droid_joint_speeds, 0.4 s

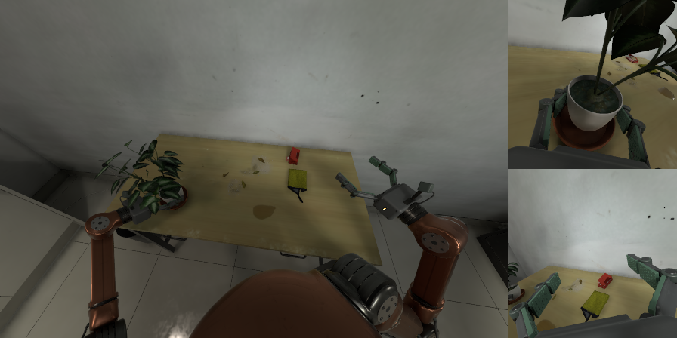R joints -25 19 94 141 -79 61 -19, 301 -532 288, 98 -19 -7, -19 -98 3, 138. L joints 53 28 -13 70 -86 70 -66, 752 16 57, 19 -91 -37, -98 -21 0, 90. Torso joints 188. Camera 225 -45 743, 48 -36 -80, -60 -80 0

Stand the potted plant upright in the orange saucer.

[0.00, 0.00, 0.00, 0.00, 0.00, 0.00, 0.00, 0.00, 0.00, 0.00, 0.00, -0.01, 0.01, 0.00, -0.01, 0.13, 0.000]
